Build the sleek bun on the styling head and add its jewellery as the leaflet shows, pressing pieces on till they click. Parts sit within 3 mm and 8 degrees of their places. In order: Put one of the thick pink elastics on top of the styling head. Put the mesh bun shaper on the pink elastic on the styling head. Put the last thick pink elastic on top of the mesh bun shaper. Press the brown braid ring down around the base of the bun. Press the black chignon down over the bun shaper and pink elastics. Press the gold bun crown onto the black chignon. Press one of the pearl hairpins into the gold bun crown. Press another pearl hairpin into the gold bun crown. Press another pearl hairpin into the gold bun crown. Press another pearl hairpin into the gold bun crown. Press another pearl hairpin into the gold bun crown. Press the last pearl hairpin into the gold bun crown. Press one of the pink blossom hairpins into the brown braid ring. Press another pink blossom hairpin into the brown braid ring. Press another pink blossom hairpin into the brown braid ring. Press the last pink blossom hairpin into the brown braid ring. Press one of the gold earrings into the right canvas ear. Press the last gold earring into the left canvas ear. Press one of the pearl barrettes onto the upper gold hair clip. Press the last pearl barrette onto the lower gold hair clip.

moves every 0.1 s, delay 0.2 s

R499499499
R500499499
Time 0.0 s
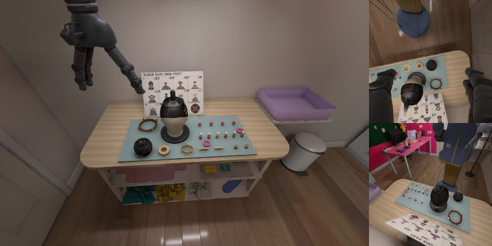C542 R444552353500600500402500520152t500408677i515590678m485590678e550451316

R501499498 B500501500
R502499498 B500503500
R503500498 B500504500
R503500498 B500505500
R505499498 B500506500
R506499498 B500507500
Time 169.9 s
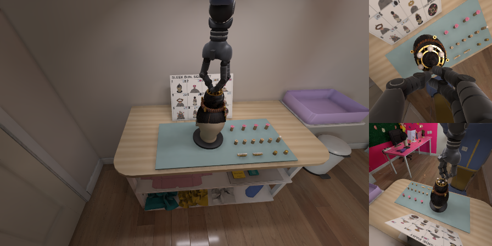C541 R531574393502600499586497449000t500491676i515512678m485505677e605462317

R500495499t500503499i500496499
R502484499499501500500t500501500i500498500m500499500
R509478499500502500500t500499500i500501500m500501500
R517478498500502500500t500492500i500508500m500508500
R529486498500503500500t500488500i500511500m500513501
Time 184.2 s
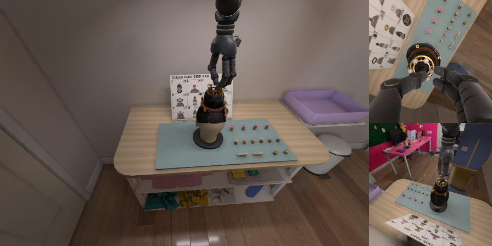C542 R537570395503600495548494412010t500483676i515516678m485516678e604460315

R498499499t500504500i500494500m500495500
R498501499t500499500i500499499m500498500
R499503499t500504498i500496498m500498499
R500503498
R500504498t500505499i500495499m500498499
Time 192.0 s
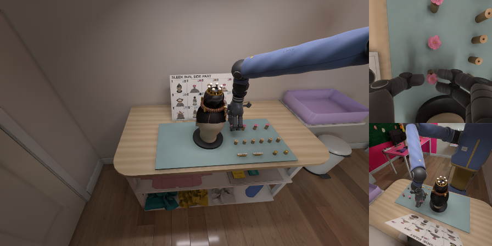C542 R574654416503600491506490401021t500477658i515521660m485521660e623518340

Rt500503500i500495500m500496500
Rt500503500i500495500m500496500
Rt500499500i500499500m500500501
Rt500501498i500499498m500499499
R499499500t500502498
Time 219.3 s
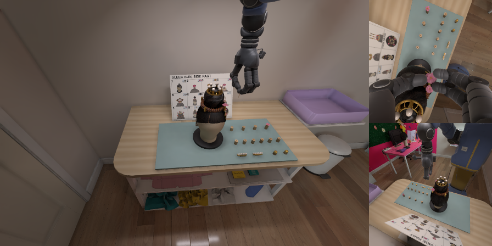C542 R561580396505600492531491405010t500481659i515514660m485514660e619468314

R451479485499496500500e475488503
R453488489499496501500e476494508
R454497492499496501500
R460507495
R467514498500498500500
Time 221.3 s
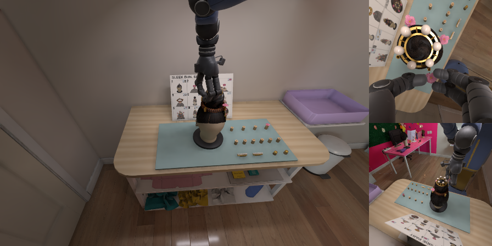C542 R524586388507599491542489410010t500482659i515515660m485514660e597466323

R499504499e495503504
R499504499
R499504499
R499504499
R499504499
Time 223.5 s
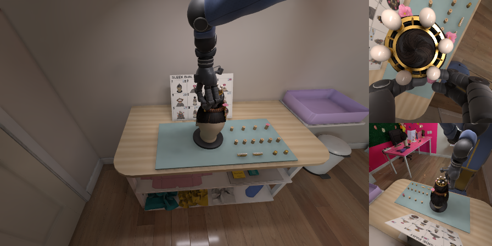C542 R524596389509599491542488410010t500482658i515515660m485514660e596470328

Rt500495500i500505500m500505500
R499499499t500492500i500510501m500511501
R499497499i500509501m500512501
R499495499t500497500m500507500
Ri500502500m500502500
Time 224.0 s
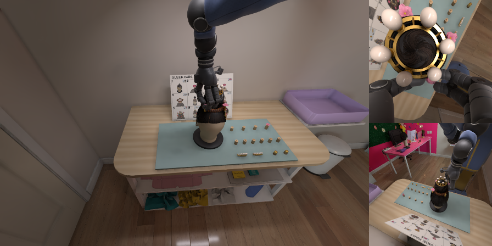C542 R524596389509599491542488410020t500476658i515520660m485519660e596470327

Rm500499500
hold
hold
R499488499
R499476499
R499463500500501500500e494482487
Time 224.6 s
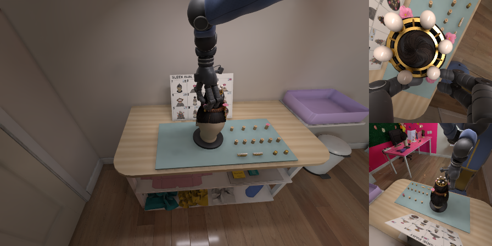C542 R524595389509599491542488410029t500473658i515525660m485525660e596470327

R499458501500502500500e492480485
R502458504500502500500e492482486
R506461507500502500500
R512471510499502500500
R518480513500502500500
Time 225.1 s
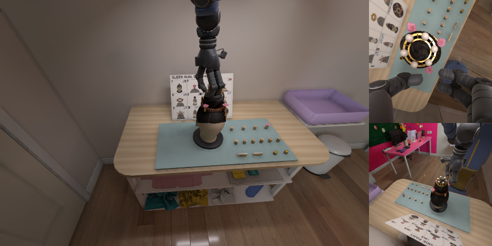C542 R525578390508599492540489409029t500473658i515525660m485525660e594461320

R526493515500502500500
R534501516500502500500
R540510517500503499500
R544517517500504499500
R545522515501504500500e522514505
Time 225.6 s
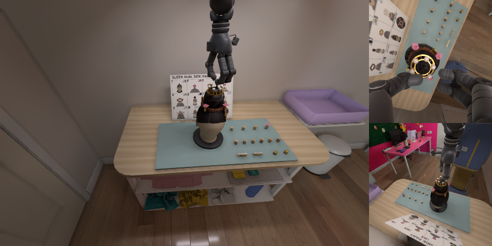C542 R537570397507599491537489408029t500473658i515525660m485525660e597459317

R545525514501504500500
R544526512501504500500
R544528511501505499500
R543528511501505500500
R543529510501504500500
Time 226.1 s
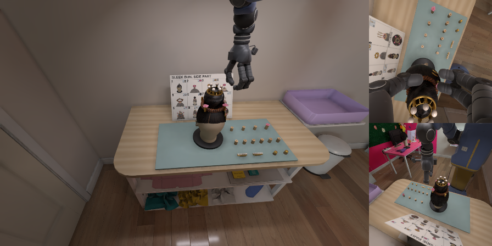C542 R563583406506599490529489405029t500473658i515525660m485525660e611469319

R543530510500504500500
R543531509500504499500e517521506
R542532509501505499500e519524506
R541532508501505500500e528534507
R541533508501504500500e528537507
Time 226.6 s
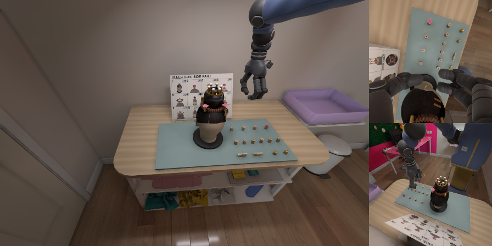C542 R584598411505599489522489403029t500473658i515525660m485525660e620477321

R542534507501504500500
R540535507501504499500
R538534507501504499500e519535507
R537536506501504500500e521540507
R538538505501504500500e518538507
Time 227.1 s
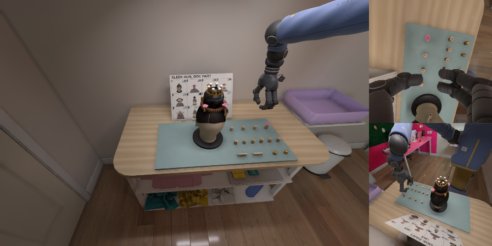C542 R608618416503599490514489402029t500473658i515525660m485525660e634496323

R534537505501503499500
R528535504501502499500e511535507
R520532503501502500500e512537506
R515528502501502500500e509533506
R508523501
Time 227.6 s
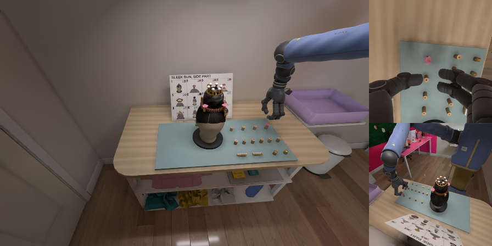C542 R626638419502599490508489401029t500473658i515525660m485525660e642513325

R502518500
R499509499
hold
R499498499
hold
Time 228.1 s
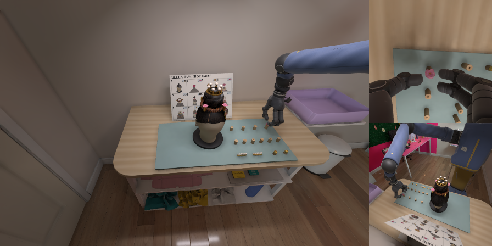C542 R629648420502599490507490401029t500473658i515525660m485525660e643519327

R499499500
R499502501
R500505501
R500506501500501499500
R500506501
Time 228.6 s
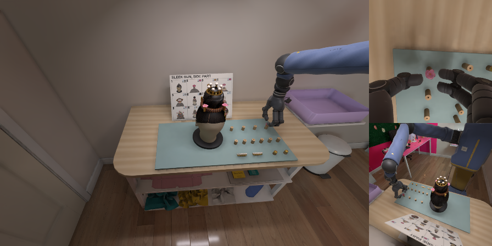C542 R629649420502600490507490401029t500473658i515525660m485525660e643520327

R499506500
R499506499500500500500
R499503499
hold
hold
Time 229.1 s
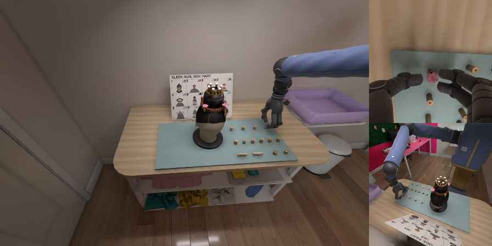C542 R629653421503599490506490401029t500473658i515525660m485525660e643523328

R499498499
Rt500504500i500495500m500496500
Rt500505500m500495500
Ri500495500m500495500
Rt500503500i500495500m500495500
Rt500503500i500495500m500495500
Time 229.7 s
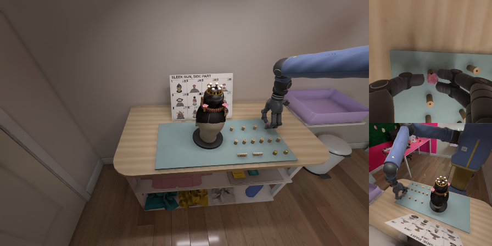C542 R629653421503599490506490401022t500477658i515521660m485521660e643523328

Rt500503500i500495500m500495500
Rt500503500i500500499m500500499
Rt500501500i500501499m500501499
Rt500500499i500498499m500498499
Rt500501498i500496499m500496499
hold
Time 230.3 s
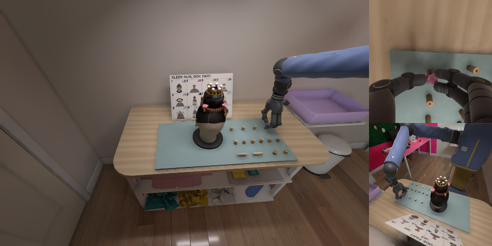C542 R629653421503599490506490401015t500481659i515518660m485518660e643523328

hold
Rt500501500
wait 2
R499488500
R498476500i500497499
R495465499500502500500t500502499i500497499m500497499
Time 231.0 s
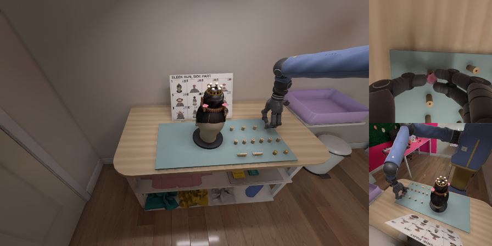C542 R629653421503599490506490401013t500481657i515516660m485516660e643523328

R491460498500505500500
R482455499500507500500t500503499
R472455499500509500500t500504498i500497499m500497499e489480501
R465455500500511500500e487480502
R462456499500513500500t500505498i500496499m500496499e486482504
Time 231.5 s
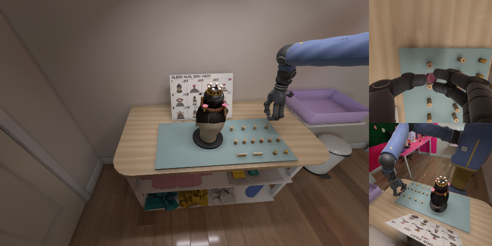C542 R626636420502600491500491400011t500481658i515515659m485515659e643514325

R459458499500513500500e482478504
R458458499500514500500e478473504
R457460499500515500500e478476504
R457461498500515500500e476474504
R456463498499515501500e476477504
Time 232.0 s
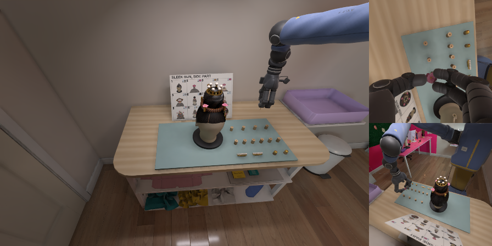C542 R604612421500600492474492404011t500481659i515514660m485514660e634497324

R454462498500516501500e474475503
R454465498500516501500e474478503
R453465498500516500500e476483504
R453467497499516501500e475484504
R451468497499516501500e473482503
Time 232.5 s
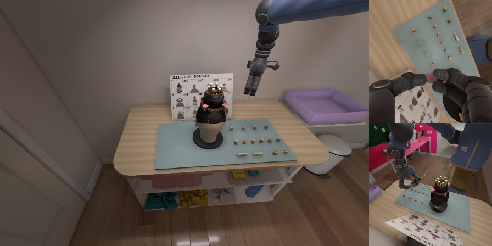C542 R583595420498600492451492413011t500481659i515514660m485514660e624486324

R450470496500516501500e473483503
R449472496500515500500e471482502
R449475495499514500500e471486504
R447477495499514501500e475493507
R446483494499514501500e478498508
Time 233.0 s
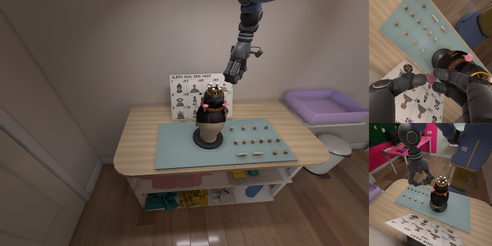C542 R558580419495600493428492431011t500481659i515514660m485514660e610475324

R447489492500512501500e475494505
R452498491500510501500e479496505
R458506490500509501500
R469515491500507501500
R480522493500505501500t500506497
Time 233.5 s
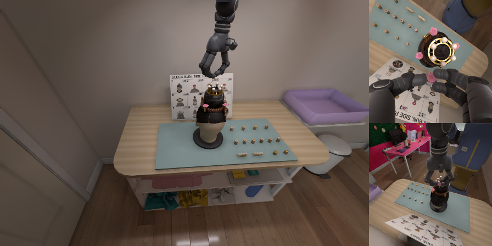C542 R532573416493600494414491450011t500481659i515514660m485514660e597470326

R489523495499504501500
R495519496
R497510497500501500500
hold
hold
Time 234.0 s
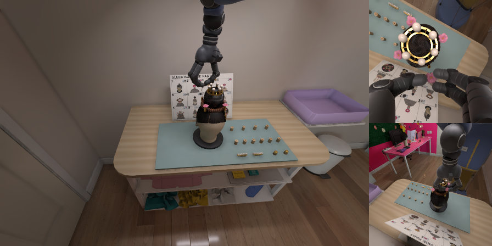C542 R522583413492599493410490458011t500481659i515514660m485515660e598477331

hold
hold
R500501499501500499500
R500503498501500498500
R500504497501500497500
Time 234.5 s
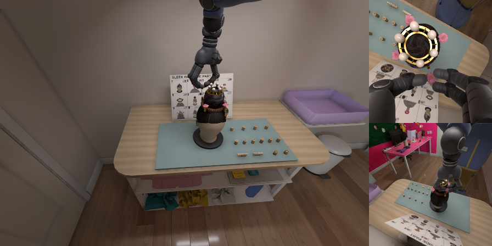C542 R522584413492599494410490458011t500481659i515514660m485515660e598477332

R499504498501500497500
R499504498500500497500
R500505498500500497500
R500505498501500497500
R499505498
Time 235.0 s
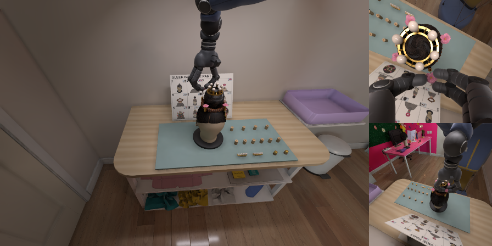C542 R523587412497600495409495458011t500481659i515514660m485515660e596477332

R499504498
R499504499
R499505499
R498505499
R498505499
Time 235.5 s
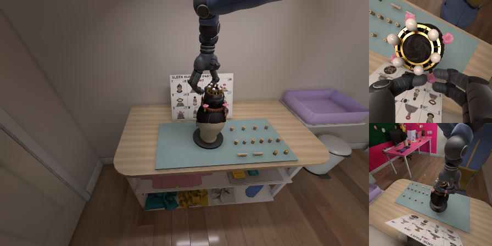C542 R523590412499600496409497458010t500481659i515514660m485515660e596478333

R498505500e497503503
R499506500t500506496i500497500
R499506499
R499505499
R499506500
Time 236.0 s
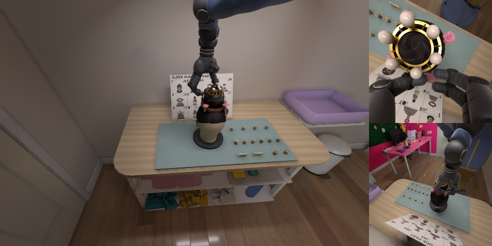C542 R523593412499600495409497458010t500481659i515514660m485514660e595479334

R499508500
R499508500
R499505500
hold
hold
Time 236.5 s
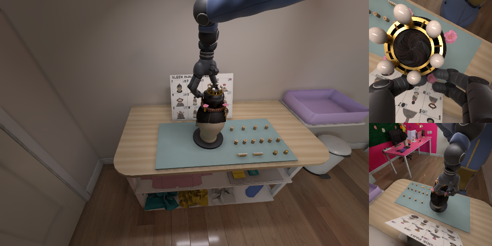C542 R523596412499600495409497458010t500481659i515514660m485514660e596481335

R499501500t500503498i500499500m500498499
R499499500t500501500i500499500m500499500
Rt500498500i500501500m500502500
Rt500497500i500503500m500503500
Rt500495500i500505500m500505500
R499498499t500492500i500510501m500509500
R499492499t500495500m500508500
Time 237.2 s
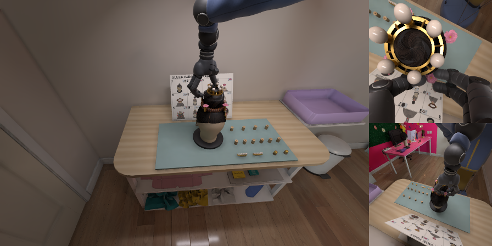C542 R523596412499600496409497458014t500479659i515516659m485516660e596481335

R498484499
R496476501
R493472503
R492473505
R492479505500500500500e486491498
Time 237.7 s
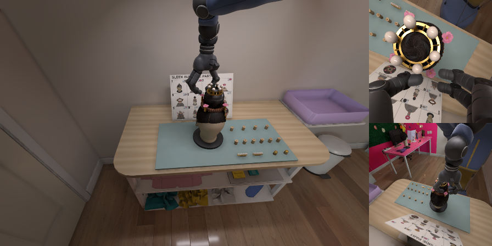C542 R522589412499600496409497458029t500473659i515525660m485525660e595478333

R495488503
hold
hold
hold
hold
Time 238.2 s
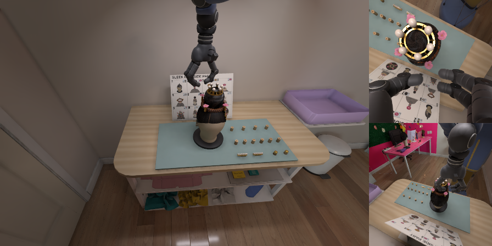C542 R520582414499600496409497458029t500473659i515525660m485525660e591474331

Rt500493507i500508507m500508507
Rt500475517i500528518m500528518
Rt500454520i500550519m500550519
Rt500450511i500554509m500554509
Rt500465502m500537500
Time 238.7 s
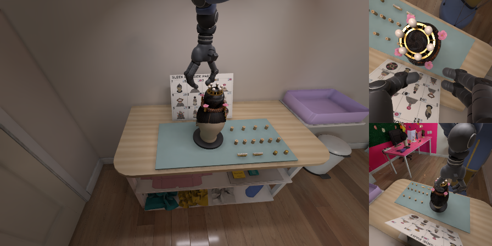C542 R520582414499600496409497458063t500457672i515543674m485543674e591474331

Rt500478496i500518497m500518497
Rt500490497
hold
R499497499t500504500i500496500m500496500
R501488498500502501500t500513500i500488500m500488500
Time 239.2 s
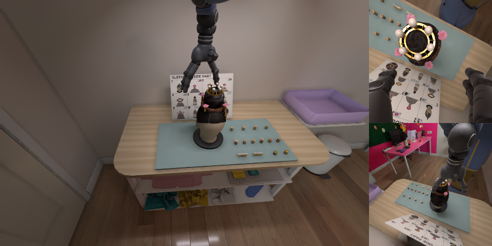C542 R520582414499600496409497458152t500409677i515591678m485590678e590474331

R505478497500504502500i500489500m500488500
R515471495501506503500t500510499i500490499m500489499
R525470493501508504500t500506500i500490500m500489500
R537475490500511506500t500506500i500489500m500489500
R544483487500513507500t500505500i500489500m500488500e554503477
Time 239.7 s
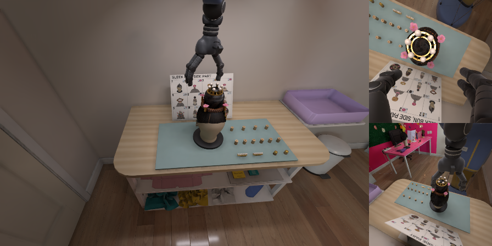C542 R525573413495600497407494464129t500424677i515576678m485575678e595471328

R550493484499514508500t500506500i500489500m500488500e561506471
R552499482499515509500t500507500i500489500m500488500e565514470
R552508481498517510500t500508500i500489500m500488500e570527471
R552514481498518511500t500509500i500489500m500488500e570535471
R551521481497518511500t500509500i500488500m500488500e569541469
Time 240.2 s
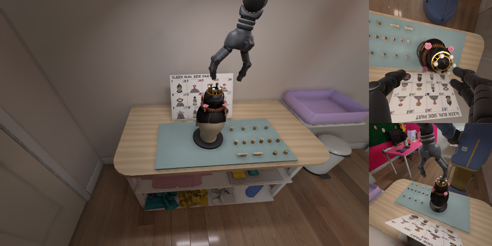C542 R549568406480598500403480489102t500433677i515559678m485557678e625473314

R550525480496519512500t500509500i500488500m500488500e565545467
R549529480494519513500t500509500i500488500m500488500e562550464
R549532480494520513500t500509500i500488500m500488500e559553460
R548535480493520514500t500511500i500488500m500488500e553554459
R547538479492520514500t500512500i500488500m500488500e548555457
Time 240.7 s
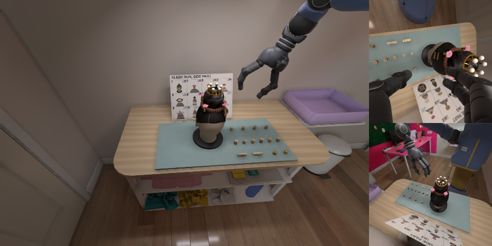C542 R575581396460592503411461524071t500447677i515541678m485539678e659493296

R546539479491519515500t500512500i500487500m500488500e542555457
R544540479490519515500t500512500i500489500m500495500e535552458
R543541480490518514500t500512500i500494500m500495500e529548459
R542543480489517514500t500513500i500496500e525545460
R542543480489516514500t500502500m500498500e519541464
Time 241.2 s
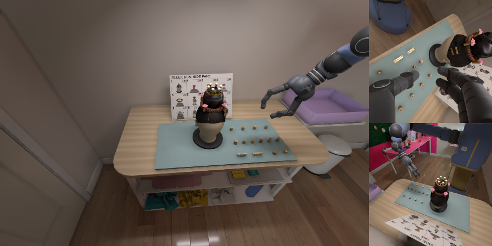C541 R599601386440580507438448559037t500465677i515524678m485524678e683521274

R541543480489514514500t500507498i500492498m500493498e515537468
R540544481489513513500t500504500i500499500m500499500e510534474
R539544481489512512500t500508498i500496498m500496498e509530477
R536542482490510511500t500513496i500492497m500492497e506525483
R531538484491508509500t500501501i500503501m500502501
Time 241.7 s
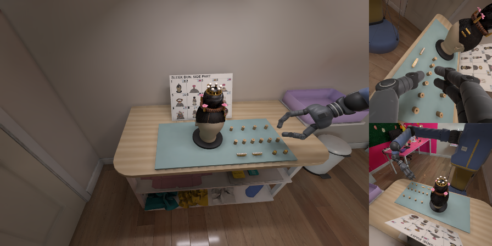C541 R621624377424564511470451582020t500476676i515518678m485519678e692541255

R523534488493507507500t500497502i500505502
R516532492494505506500
R510528495496504504500
R504523498497503503500i500501500
R501515499m500501500
